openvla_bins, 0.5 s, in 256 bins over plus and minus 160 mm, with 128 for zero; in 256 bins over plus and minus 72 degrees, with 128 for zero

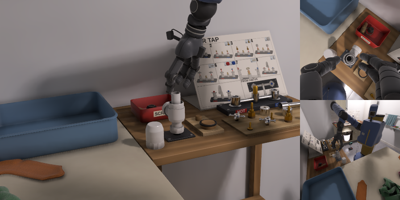R 87 -53 1222, -25 82 52, 57 -31 76, 54, tips 0 -39 177, 15 37 178, -15 37 178. Base. Camera 513, -5 -95 -31

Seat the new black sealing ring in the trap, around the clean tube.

178 139 148 114 128 108 120 128 128 128 128 128 128 128 128 128 128 128 128
